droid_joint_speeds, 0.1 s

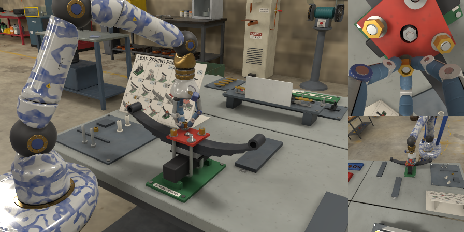R joints 21 18 -5 98 1 64 -142, 462 -190 1034, -1 0 -100, -43 90 0, 16, tips 0 -16 148, 14 8 148, -14 8 148. Torso joints 528. Base. Camera -306 -750 1441, 73 57 -38, 61 -79 -2

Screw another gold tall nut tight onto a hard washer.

[-0.01, -0.01, -0.03, 0.00, 0.01, 0.01, 0.14, 1.00, 0.000, 0.041, -0.023, -0.052, -0.031, -0.027, 0.049, -0.032, -0.027, 0.000, 0.000, 0.000, 0.00]
